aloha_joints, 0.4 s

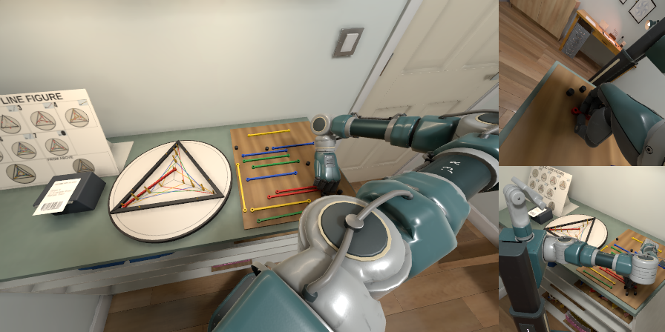R joints 76 111 -102 106 112 -101 -147, 139 -470 4, -8 6 -99, -74 66 10, 0, tips 18 36 105, 19 53 107, 6 44 71, -10 41 63, -21 40 58. Torso joints 625. Base. Head -45 51. Camera 104 -59 521, 44 -44 -78, -71 -71 0
[1.332, 1.945, -1.783, 1.851, 1.950, -1.756, -2.559, 0.00, 0.018, 0.036, 0.105, 0.019, 0.053, 0.107, 0.006, 0.044, 0.071, -0.010, 0.041, 0.063, -0.021, 0.040, 0.058, 0.625, 0.000, 0.000, 0.000, -0.784, 0.892]

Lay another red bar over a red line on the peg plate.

[1.334, 1.914, -1.772, 1.809, 1.958, -1.771, -2.566, 0.00, 0.020, 0.054, 0.095, 0.022, 0.037, 0.096, 0.006, 0.044, 0.066, -0.010, 0.040, 0.058, -0.020, 0.041, 0.054, 0.625, 0.000, 0.000, 0.000, -0.782, 0.891]
